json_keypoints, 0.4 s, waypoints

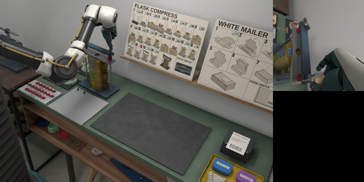R 524 -473 305, 12 -19 -97, 81 59 -1, 17, tips 15 25 124, 15 69 126, 7 44 74, -10 40 66, -22 39 60. Base. Camera -613 -956 934, 77 22 -59, 31 -95 5
{"arm": {"points": [510.0, -450.2, 421.7, 509.3, -483.7, 305.0, 539.3, -462.0, 304.4], "thumb": [15.3, 24.6, 124.2], "index": [15.0, 69.5, 125.6], "middle": [6.7, 43.7, 74.5], "ring": [-9.7, 40.1, 66.1], "little": [-21.7, 38.6, 59.6]}, "base": [0.0, 0.0, 0.000]}

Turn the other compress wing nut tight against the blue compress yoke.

{"arm": {"points": [538.9, -405.8, 446.2, 523.7, -425.7, 327.4, 559.7, -416.7, 327.1], "thumb": [15.5, 24.3, 124.2], "index": [15.5, 68.6, 125.4], "middle": [6.6, 43.8, 74.0], "ring": [-9.7, 40.4, 66.3], "little": [-21.5, 38.6, 59.6]}, "base": [-0.8, 0.2, 0.000]}
